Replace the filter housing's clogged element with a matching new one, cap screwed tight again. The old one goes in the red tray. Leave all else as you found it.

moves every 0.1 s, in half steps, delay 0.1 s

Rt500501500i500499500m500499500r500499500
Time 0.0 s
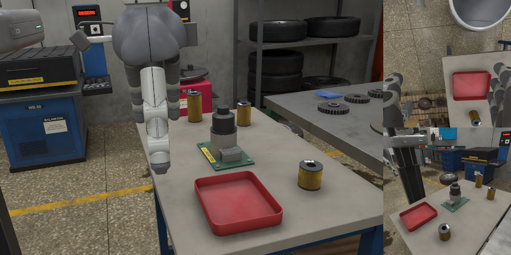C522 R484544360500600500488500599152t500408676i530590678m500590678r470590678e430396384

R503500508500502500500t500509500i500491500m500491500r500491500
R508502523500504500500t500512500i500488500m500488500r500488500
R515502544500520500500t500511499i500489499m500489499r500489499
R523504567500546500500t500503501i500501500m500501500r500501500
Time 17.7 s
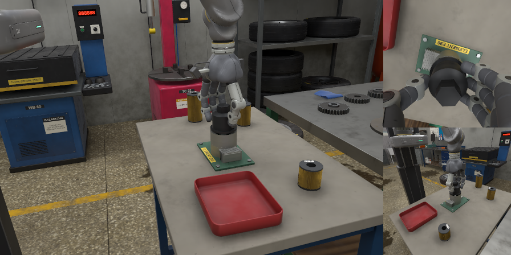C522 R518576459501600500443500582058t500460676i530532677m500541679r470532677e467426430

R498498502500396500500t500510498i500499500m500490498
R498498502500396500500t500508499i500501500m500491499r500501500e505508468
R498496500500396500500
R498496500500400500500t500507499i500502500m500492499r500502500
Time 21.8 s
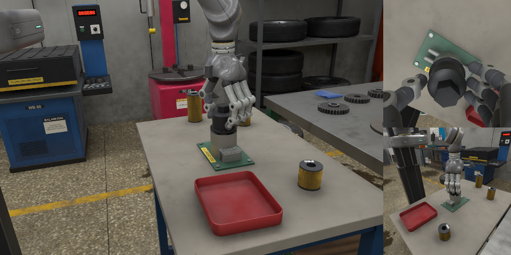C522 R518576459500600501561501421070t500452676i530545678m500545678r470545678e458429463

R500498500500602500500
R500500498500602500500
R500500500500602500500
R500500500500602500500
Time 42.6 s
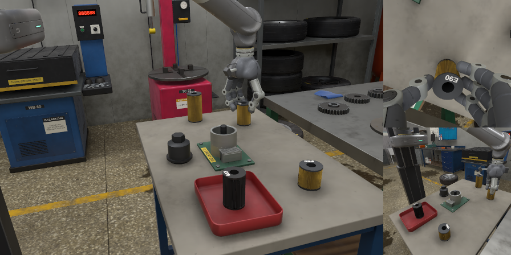C522 R542587518500600501436500577044t500467675i530522676m500534679r470522676e469476465

R486456466500496500500m500470491
R478454445500480502500i500490497r500493498
R470458428500464502500t500524492i500492498m500471492r500494499
R468462422500452500500t500522493i500493498m500472492r500496499
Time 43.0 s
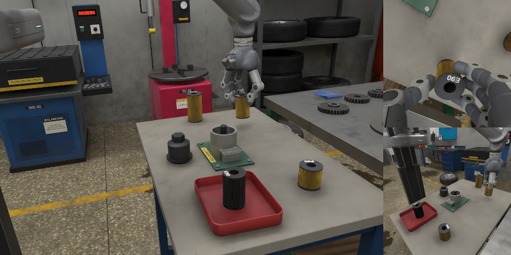C522 R539578511501600501431500572043t500469674i530518676m500535679r470516675e471459459

R466466422498444500500t500521493i500494498m500473492r500497499
R466470422498444502500t500520494i500495498m500474493
R466472424500444502500t500518494m500475493r500498499
R466472422500442502500t500517495i500496499
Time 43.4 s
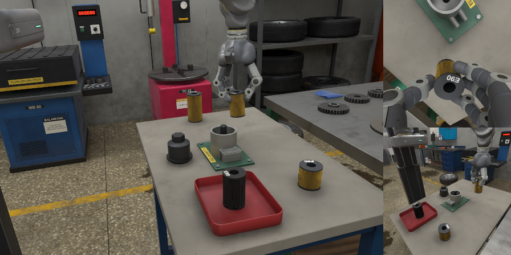C522 R532571493501600500408501539043t500469675i530518676m500535679r470517675e471440444

R467472420498444502500m500476494
R467472420498448502500r500498499
R467472420500454502500r500499500
R468476422500470502500
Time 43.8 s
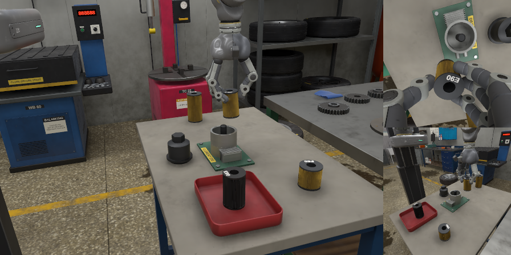C522 R524564475501600500400501497043t500468675i530519676m500535679r470517675e468428429

R471484430500488502500t500516496i500496499
R479496451500496502500m500477494
R487506470t500515496i500497499
R496506485
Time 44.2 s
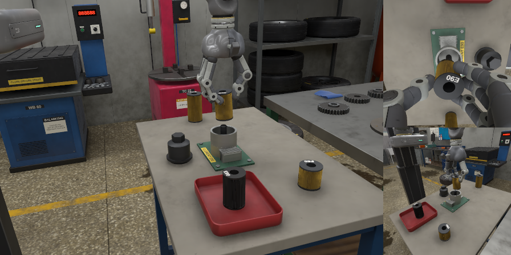C522 R518561461500600501402501482043t500468675i530518676m500534679r470517676e464420418

R498502496t500514496i500498499m500478494r500500499
hold
Rm500479494
R502502500m500478494
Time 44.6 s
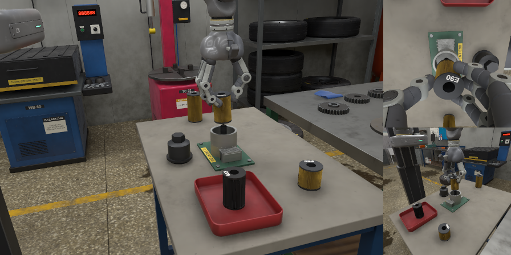C522 R517562459500600501402500482043t500468675i530519676m500534679r470517675e464420417

R506510501498500504500t500515496i500497499r500499500
R508518501495500510500
R508520503
R504520500
